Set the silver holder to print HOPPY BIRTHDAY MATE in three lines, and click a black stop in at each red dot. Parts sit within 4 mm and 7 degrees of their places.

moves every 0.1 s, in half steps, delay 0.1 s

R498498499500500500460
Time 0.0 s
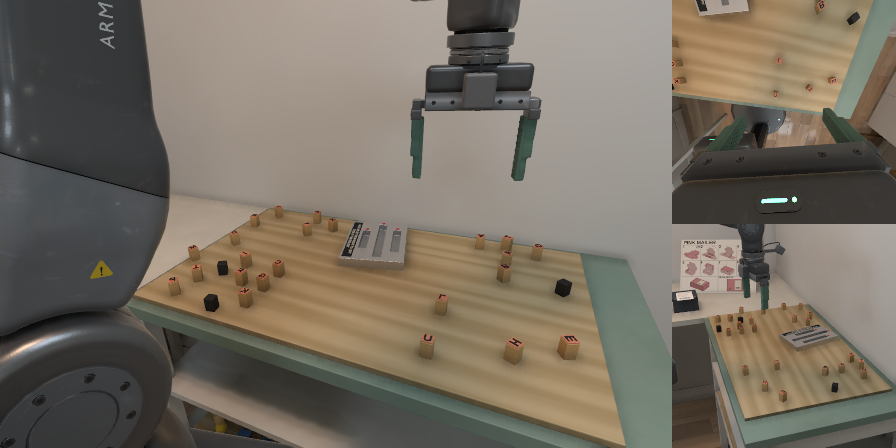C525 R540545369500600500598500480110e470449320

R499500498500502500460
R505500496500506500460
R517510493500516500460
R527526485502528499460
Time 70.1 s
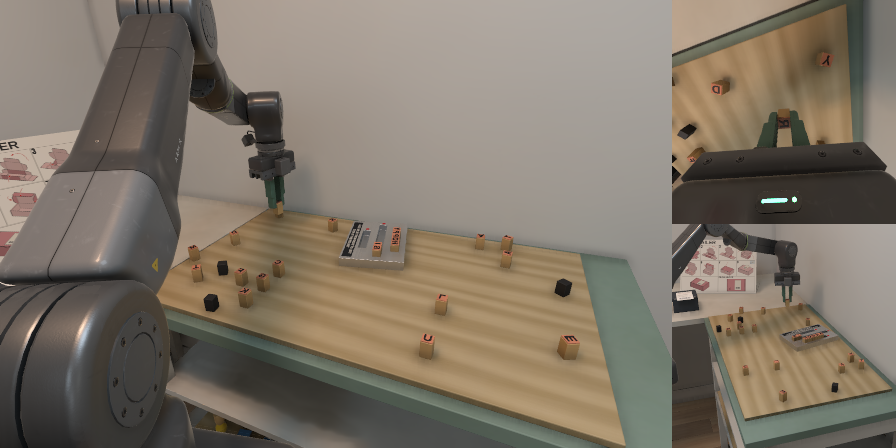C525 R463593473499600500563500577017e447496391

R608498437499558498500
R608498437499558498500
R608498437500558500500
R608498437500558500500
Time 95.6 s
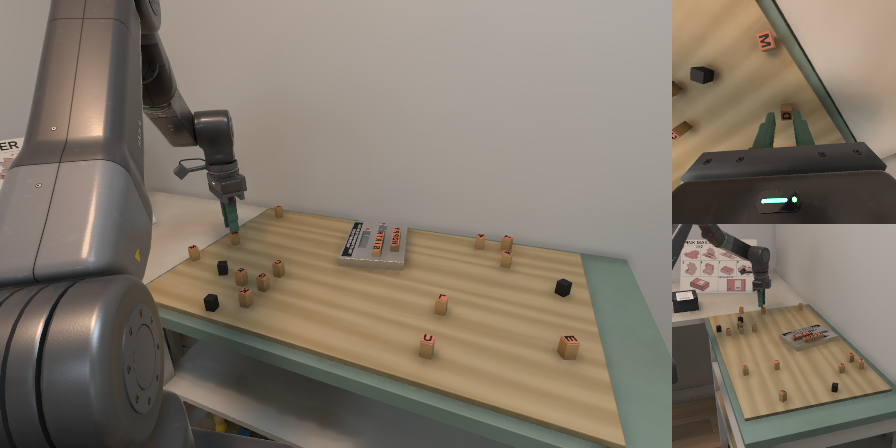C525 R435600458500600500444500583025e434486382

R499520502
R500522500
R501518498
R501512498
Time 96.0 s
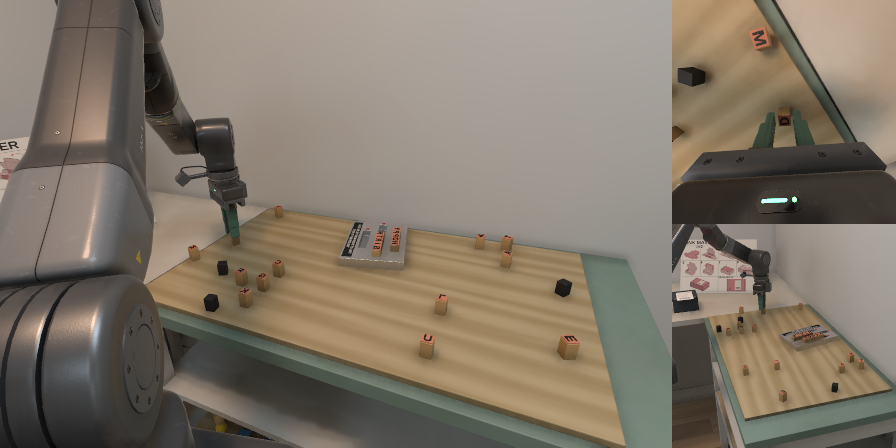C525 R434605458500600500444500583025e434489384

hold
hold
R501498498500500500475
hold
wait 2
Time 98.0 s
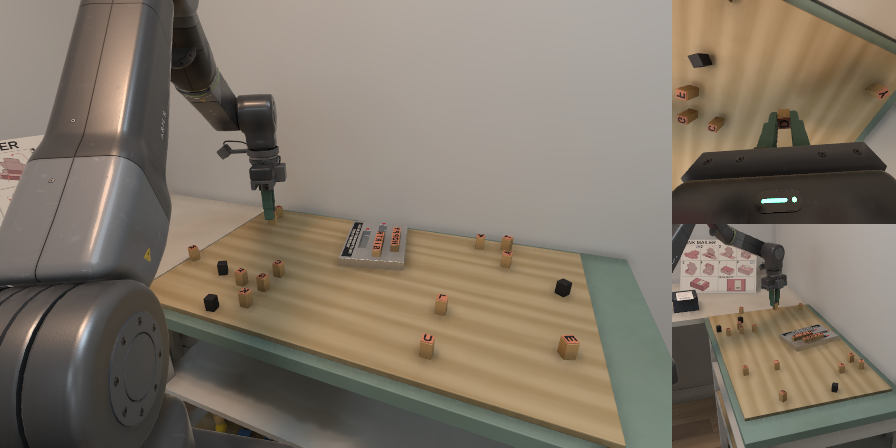C525 R463593457500600500507500600017e447482381

R642500492500588500500
R642498492499586498500
R639498491499586498500
R635498490502586499500
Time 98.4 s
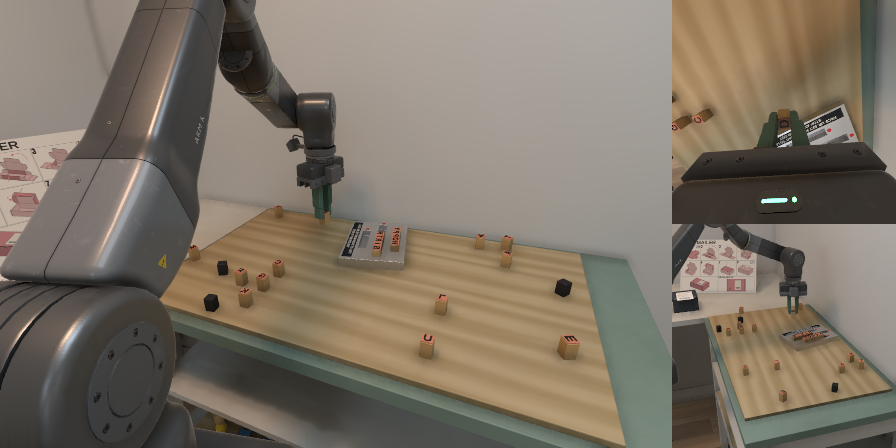C525 R493593455500600500567500575017e463484382

R619500491500586500500
R600502492499588498500
R574510496499586498500
R551512497500580500500
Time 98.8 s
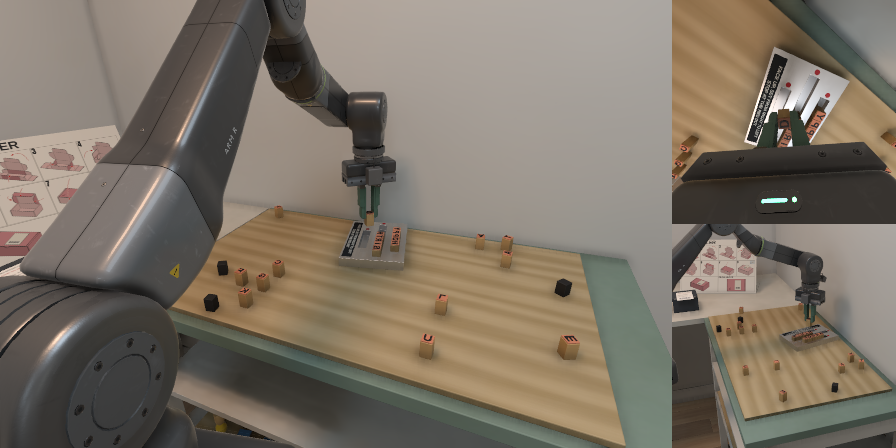C525 R518594454500600500598500518017e477489383

R529510498500560500500
R512504498502536499500
R501500498501516498500
hold
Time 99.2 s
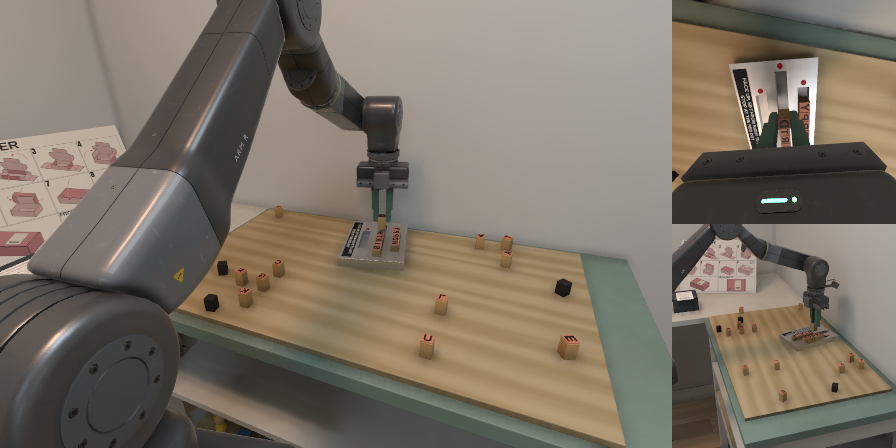C525 R524596454500600500598500480017e481492384

R498498499500500500500
hold
R499500498
R498506499
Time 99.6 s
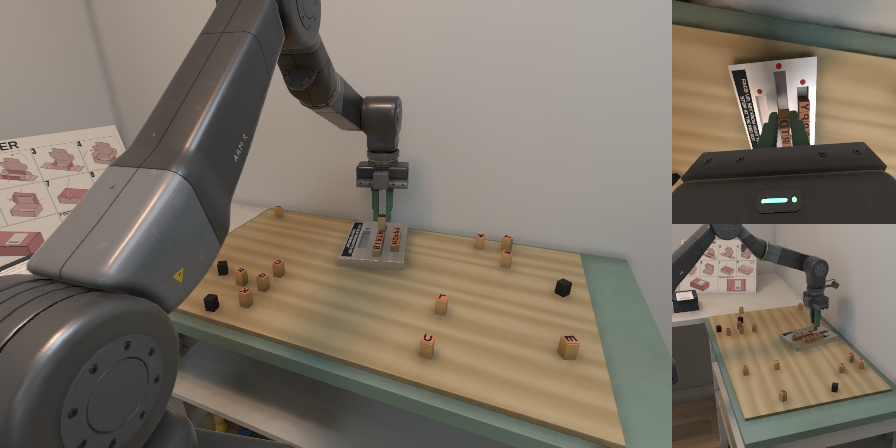C525 R524596454500600500598500479017e481492384

R498514499
R498522499
R499524498
R499522496
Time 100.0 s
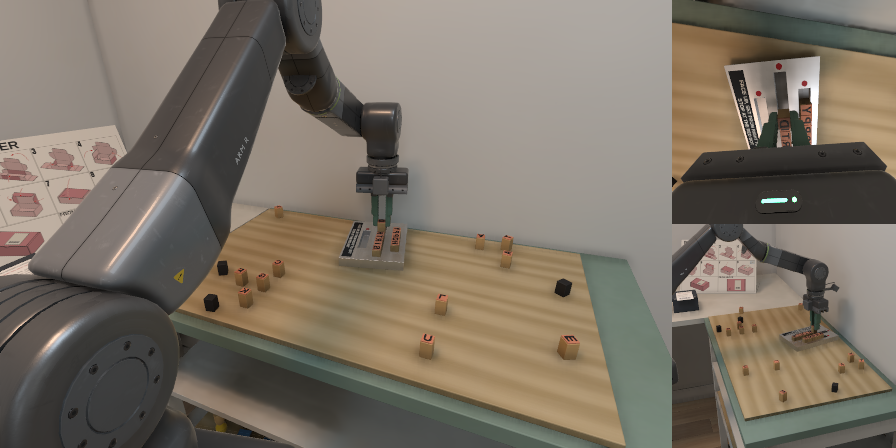C525 R523600454500600500598500479017e482494384

R499520496
R498518494
R499514496
R499506496
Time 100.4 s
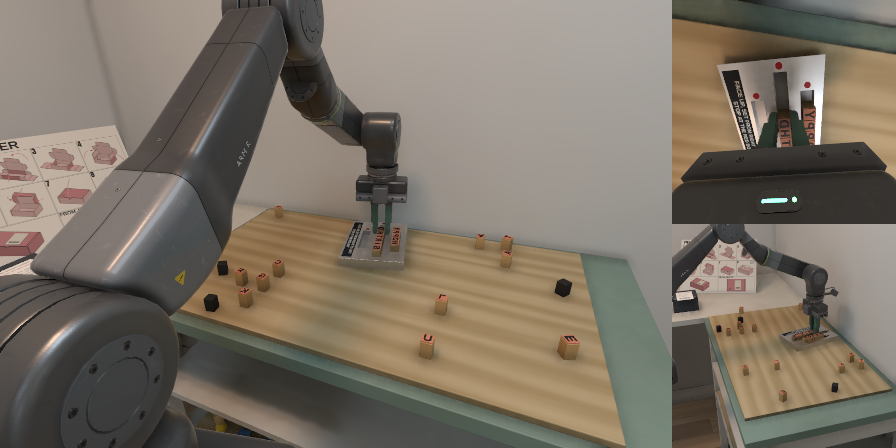C525 R523604453500600500598500480017e482496386

hold
hold
R501500496498500501510
R501500496498500501508
hold
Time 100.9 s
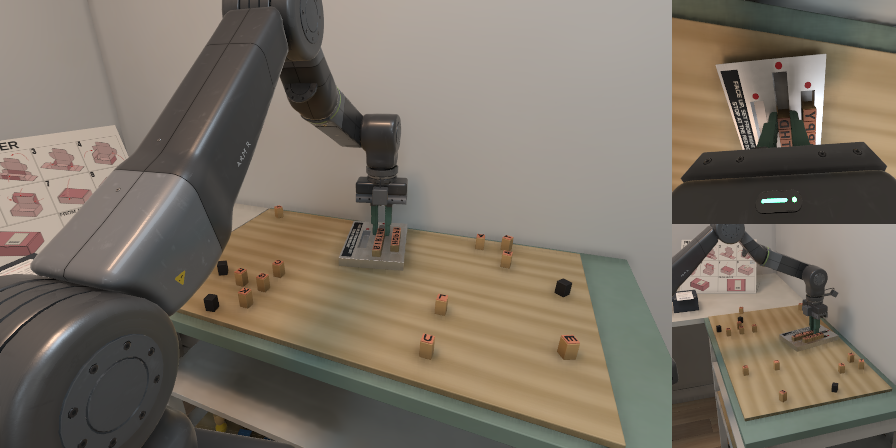C525 R523604453500600500598500480017e482496386

hold
hold
hold
hold
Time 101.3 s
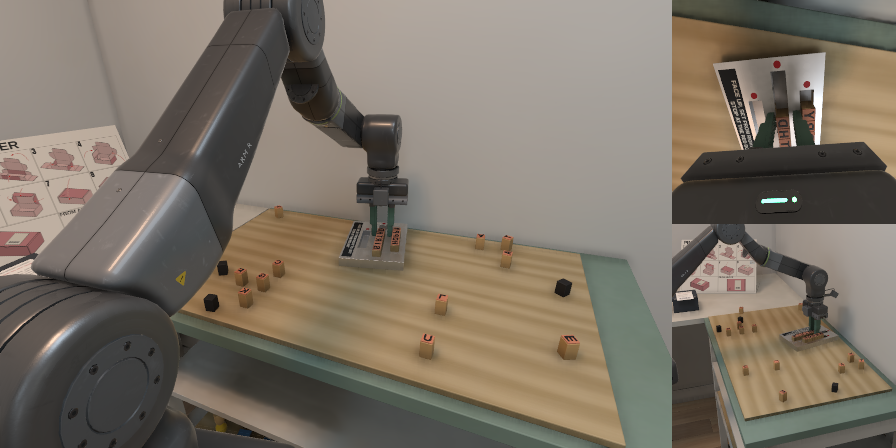C525 R523605453500600500598500480025e482496386

hold
hold
R498498499
R496498499
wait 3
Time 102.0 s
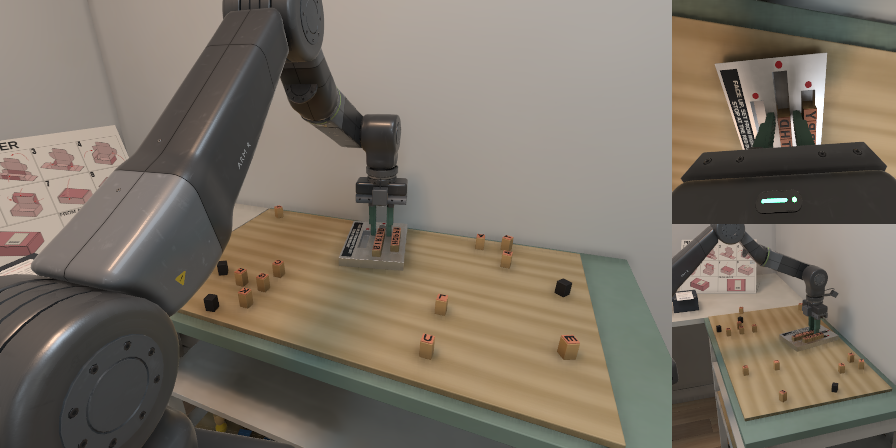C525 R523605453500600500598500480025e482496386

R498490499
R499480498
R510470497500510500500
R524466495500524500500
R557468489500548500500
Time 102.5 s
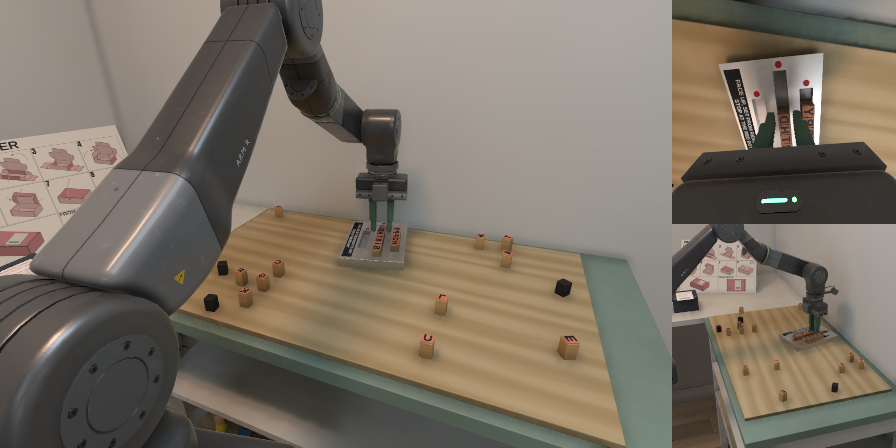C525 R524601453500600500597500477025e482495385

R588476481500568500500
R614488477500580500500
R623496477500584500500
R625498476500584500500
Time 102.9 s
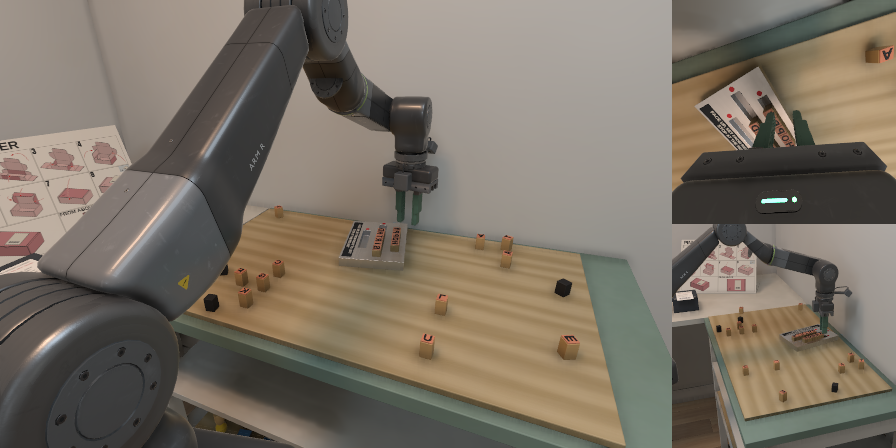C525 R541596450500600500577500436025e491497383

R620498476500584500500
R606502478499584498500
R589506483499582498500
R565512488501582498500
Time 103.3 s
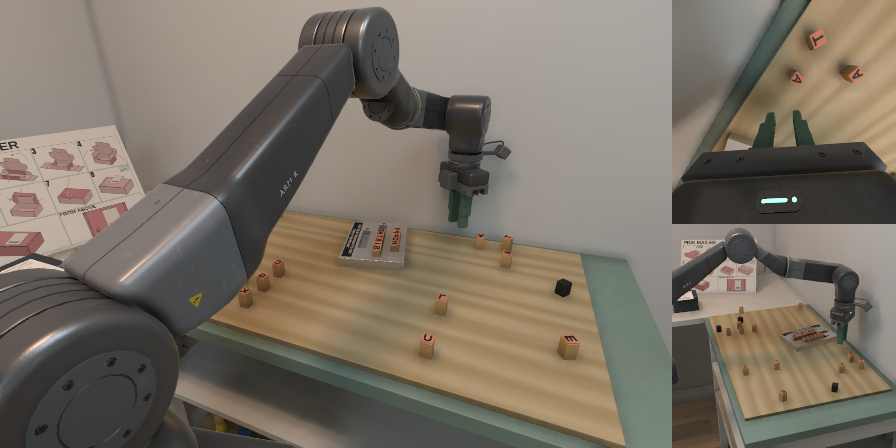C525 R567596445499600500524500403025e506509382

R545516490502578499500
R523512493500556500500
R509506495500534500500
R501500498499516498500
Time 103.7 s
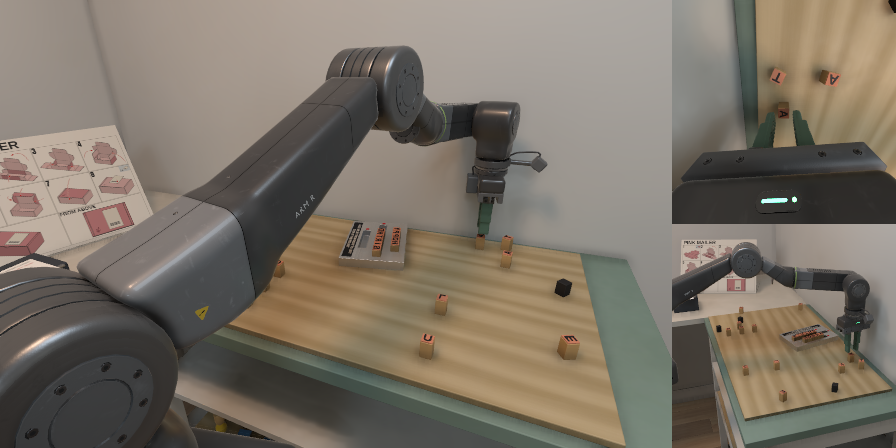C525 R578600443499600500471500404025e512518382

hold
hold
R496506499
R494512500
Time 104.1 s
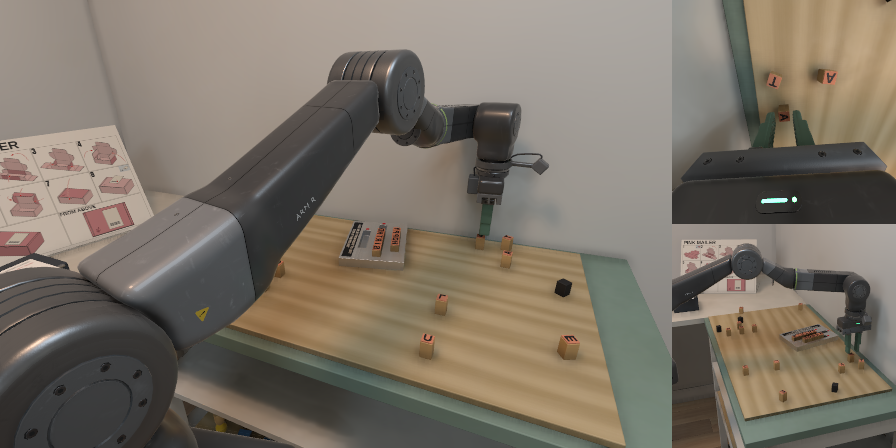C525 R579600443500600500464500407025e513519382

R496520499
R498522499
R498520499
R498512499
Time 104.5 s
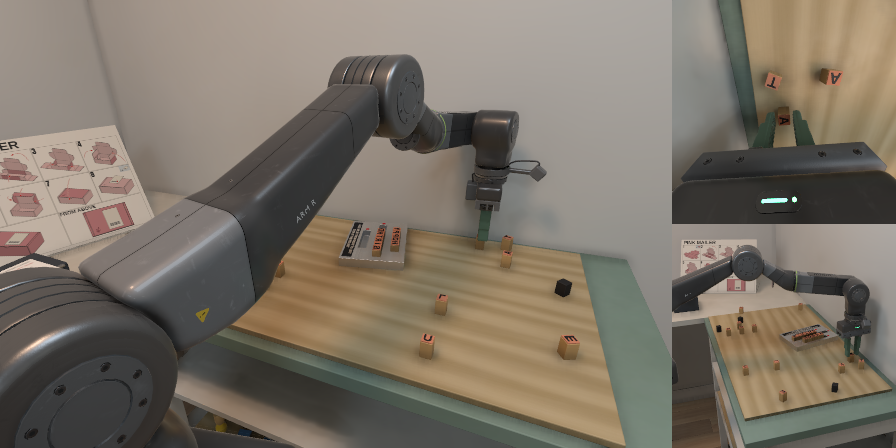C525 R578604443500600500464500407025e513521382

hold
hold
R498496499502498499475
hold
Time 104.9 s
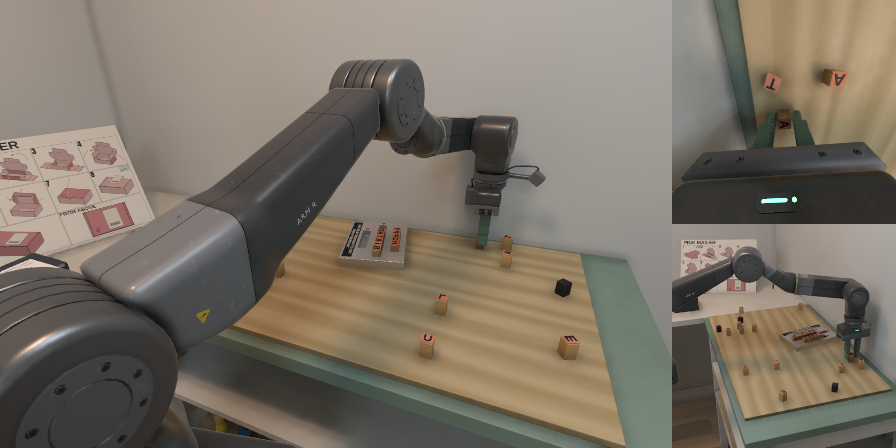C525 R578606443500600500464500407025e513521383

R498498499500500500500
hold
hold
hold
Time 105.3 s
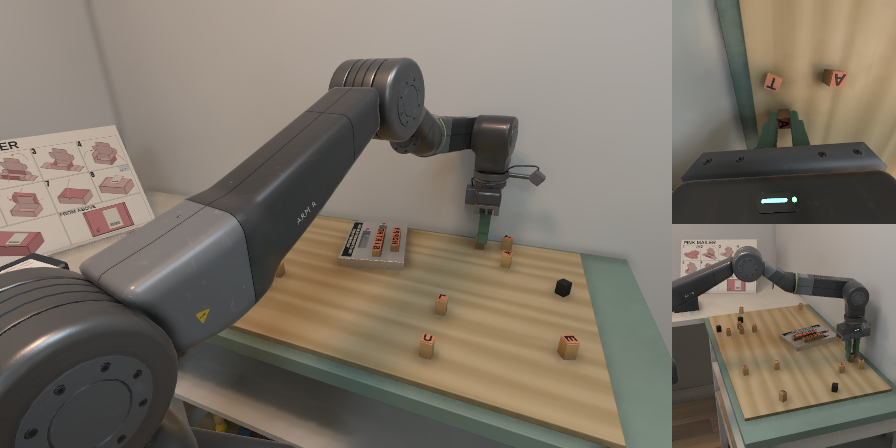C525 R578606443500600500465500406017e513521383

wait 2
R498488499
R498474499
R494458500500496500500
R484450501500486500500
R453450510500462500500
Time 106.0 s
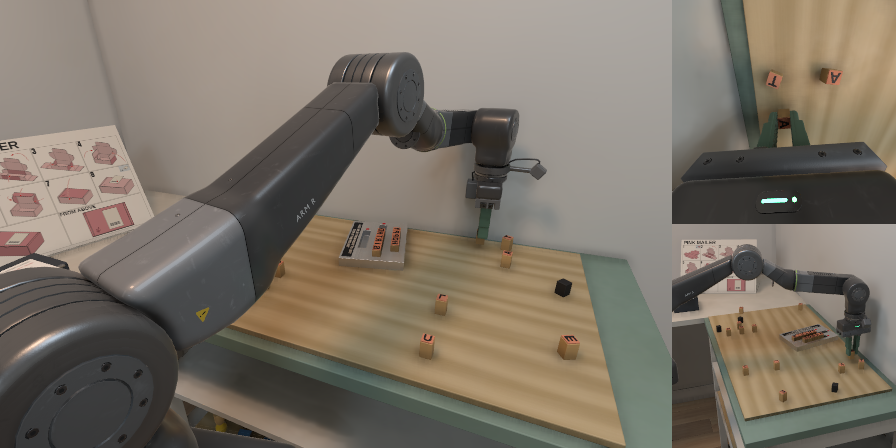C525 R578601444500600500466500406017e512519382

R420456518500436500500
R389474528500420500500
R374488532500416500500
R368498534500414500500
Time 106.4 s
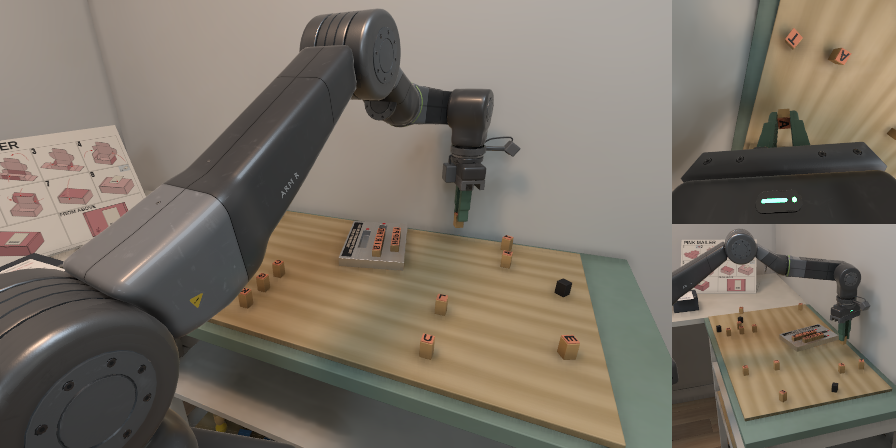C525 R563593448500600500507500400017e503506382

R372498533500412500500
R385500529500412500500
R403502524500414500500
R427508516501414502500
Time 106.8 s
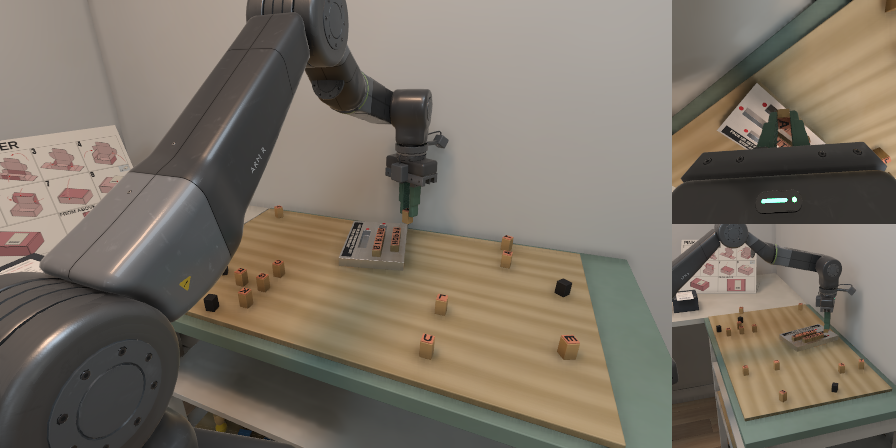C525 R536593455500600500567500425017e488497384

R449510511501420502500
R471508507500440500500
R486506502500464500500
R496502499500484500500
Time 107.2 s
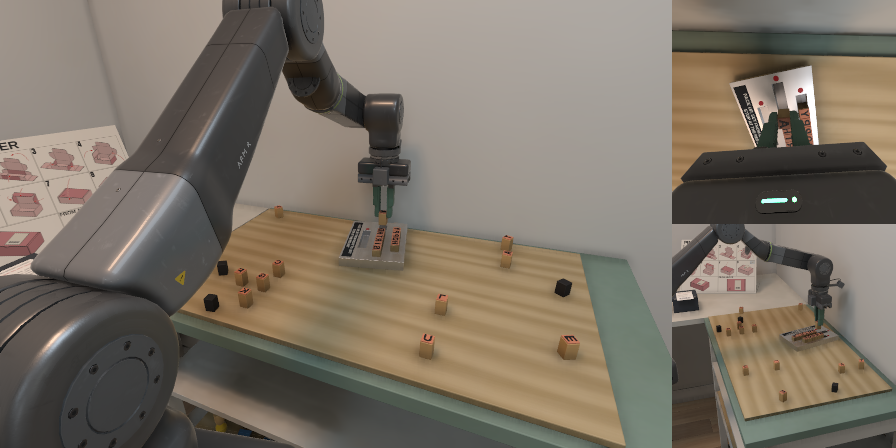C525 R524595458500600500596500473017e482496386

hold
hold
R499506498
R499516498
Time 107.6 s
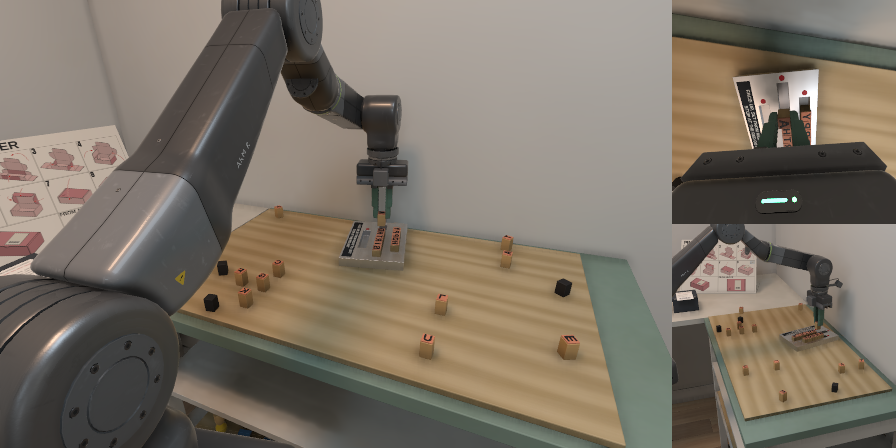C525 R524596458500600500598500480017e482496386

R499522498500498500500
R499522498
R499522498
R499522496
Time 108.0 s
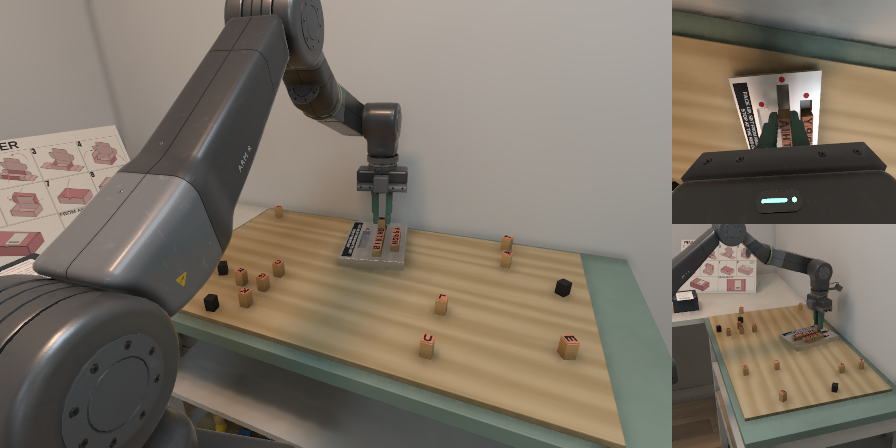C525 R524600458500600500598500480017e482498387

R498518494
R498512494
hold
hold
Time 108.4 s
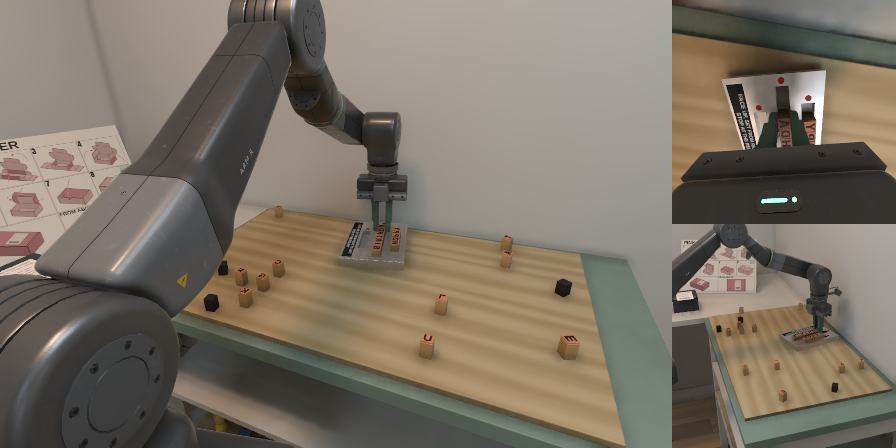C525 R524604458500600500598500480017e482500388

R499500498500500500510
R499500498500500500508
hold
hold
hold
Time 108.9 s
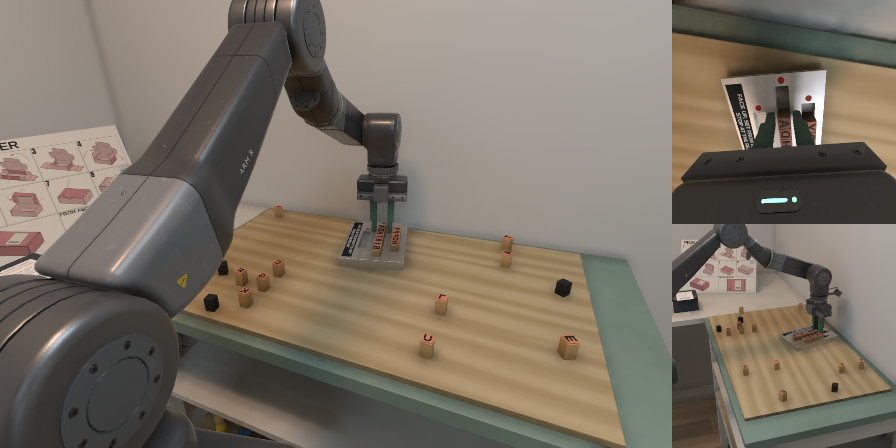C525 R524605458500600500598500480025e482500388

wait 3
R499490498
R498480499
R489468504502504499500
R474464512502508499500
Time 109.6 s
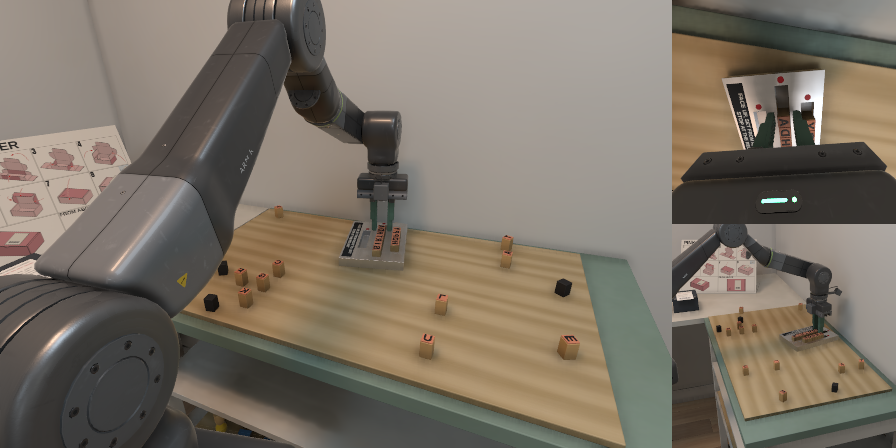C525 R524603458500600500598500480025e482499388

R443468532502516501500
R410476555505526503500
R387486568506534500500
R378494573506536500500
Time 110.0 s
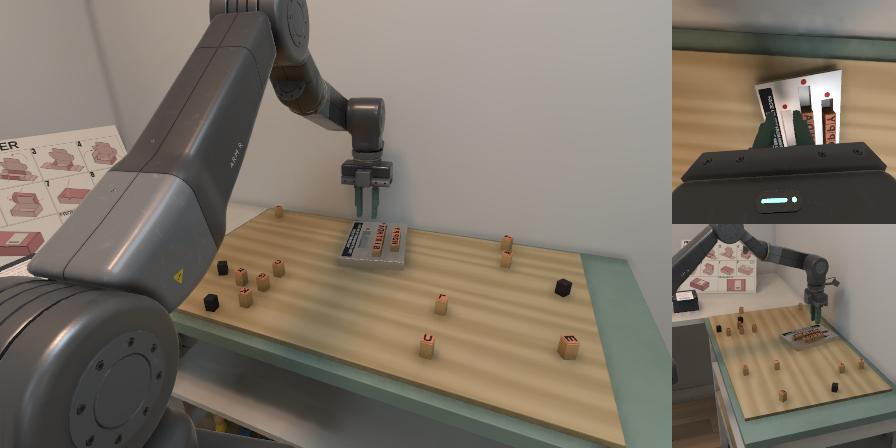C525 R512596465499600502595502469025e476497388

R374498574507538502500
R376500574507538502500
R380498572506538500500
R384498571506536500500
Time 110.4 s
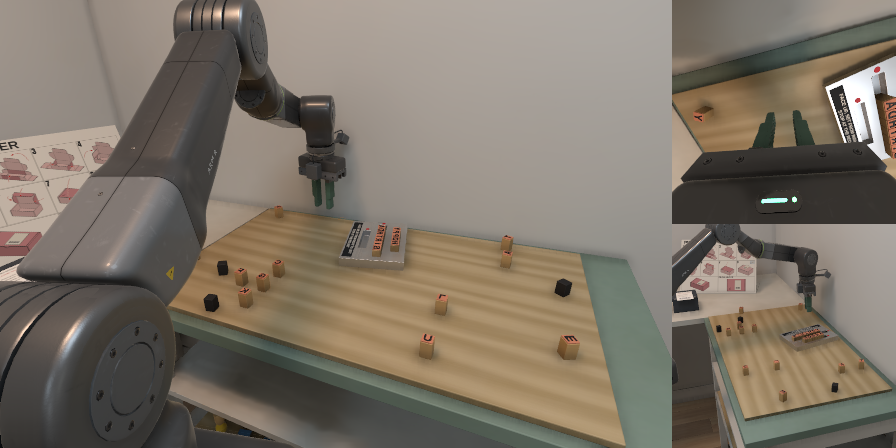C525 R486596481500600507582504444025e461502394

R396500563508532500500
R413504552506526500500
R436510538504520501500
R456514526504514499500
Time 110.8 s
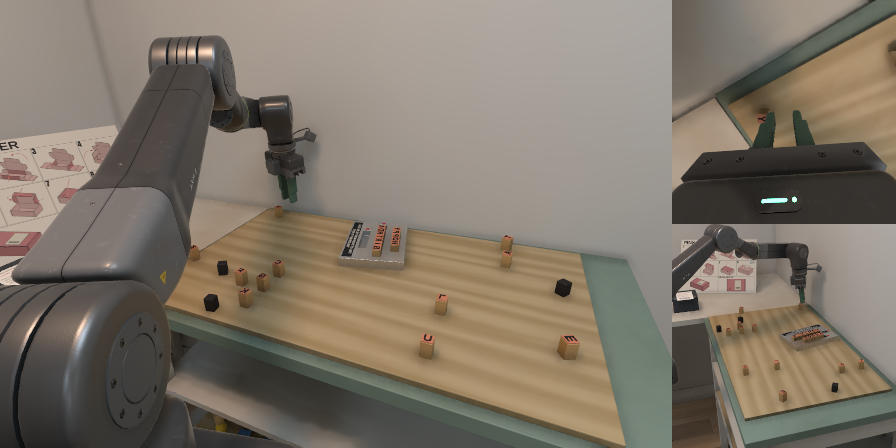C525 R463596495503599511567506426025e448513400

R477510513502508499500
R489504505
hold
hold
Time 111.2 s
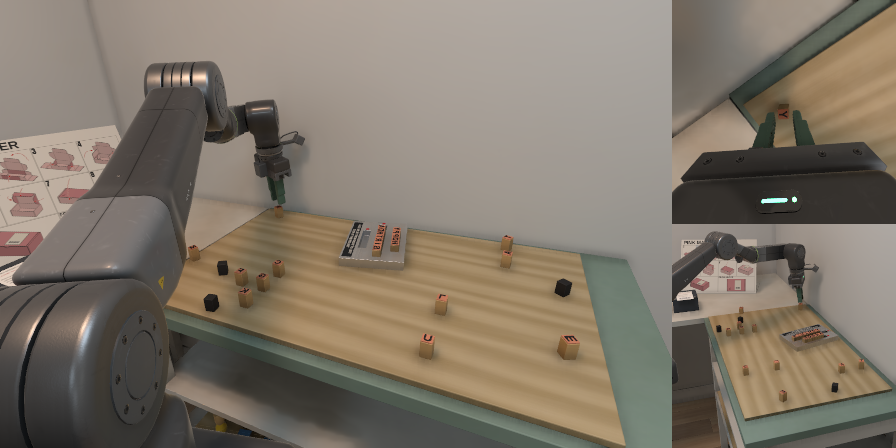C525 R457599499504599511561507421025e444520402

hold
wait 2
R503500495
R505500494
R503498497
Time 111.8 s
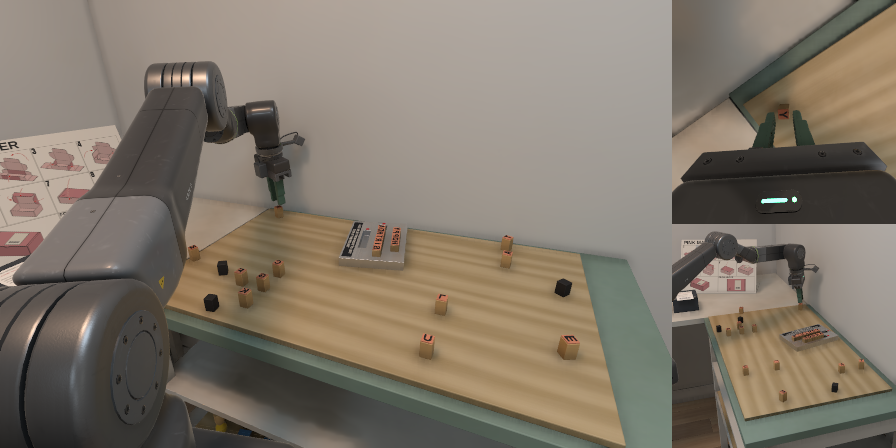C525 R457599499504599512561507421025e444520402

hold
hold
R500506500502502499500
R500514500502504499500
R500522500500504500500
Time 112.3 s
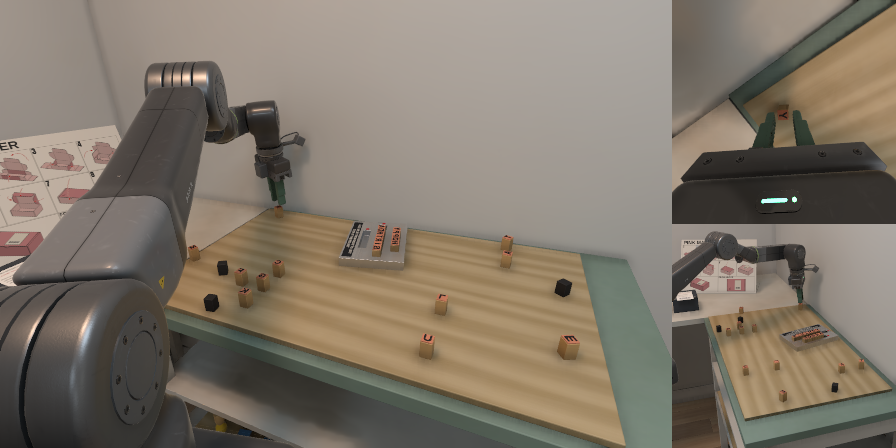C525 R457600499504599512561507421025e444520402

R501524502
R502520501
R502512499
R501506498
